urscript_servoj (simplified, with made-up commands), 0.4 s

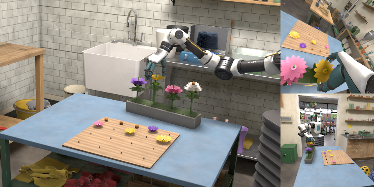R joints 43 59 76 70 -92 -31, 488 -573 1117, 1 -3 -100, 93 37 0, 86, tips 15 -4 124, 24 97 125, 6 97 125, -10 41 59, -21 40 54. Torso joints 391. Base. Camera 1245 1324 1702, -32 -89 -32, -95 32 6
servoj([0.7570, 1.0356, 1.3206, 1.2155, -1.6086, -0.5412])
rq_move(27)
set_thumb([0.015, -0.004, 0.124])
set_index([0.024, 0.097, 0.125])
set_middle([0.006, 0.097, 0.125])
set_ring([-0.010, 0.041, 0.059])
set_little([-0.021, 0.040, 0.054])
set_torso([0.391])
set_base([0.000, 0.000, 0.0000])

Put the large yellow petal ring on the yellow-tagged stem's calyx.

servoj([0.7178, 1.0338, 1.3150, 1.2269, -1.5719, -0.5602])
rq_move(20)
set_thumb([0.015, -0.006, 0.124])
set_index([0.024, 0.100, 0.126])
set_middle([0.006, 0.099, 0.125])
set_base([0.000, 0.000, -0.0001])
